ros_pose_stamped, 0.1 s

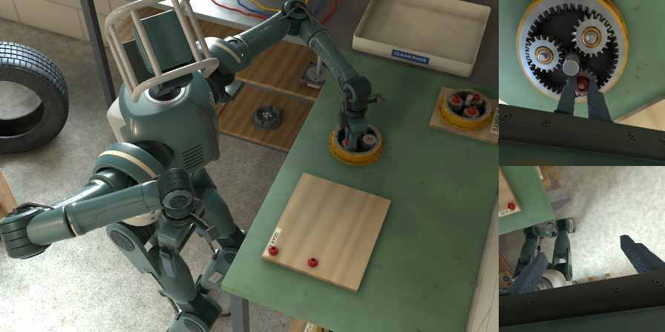R 260 -325 335, 0 0 -100, 0 -100 0, 110. L 406 380 53, 0 0 -100, 62 -78 0, 18. Base. Camera 730 -944 1500, -29 58 -76, 90 43 -2
right_pose: {position: {x: 0.2600, y: -0.3253, z: 0.3354}, orientation: {x: -1.000, y: 0.000, z: 0.000, w: 0.000}}
right_gripper: {position: 0.1100}
left_pose: {position: {x: 0.4059, y: 0.3801, z: 0.0531}, orientation: {x: -0.944, y: -0.331, z: -0.003, w: 0.001}}
left_gripper: {position: 0.0176}
base: {forward: 0.0000, left: 0.0000, turn_left: 0.000}

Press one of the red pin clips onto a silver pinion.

right_pose: {position: {x: 0.2600, y: -0.3252, z: 0.3352}, orientation: {x: -1.000, y: 0.000, z: 0.000, w: 0.000}}
left_pose: {position: {x: 0.4058, y: 0.3802, z: 0.0531}, orientation: {x: -0.944, y: -0.331, z: -0.003, w: 0.001}}
left_gripper: {position: 0.0326}
base: {forward: 0.0000, left: 0.0002, turn_left: 0.000}
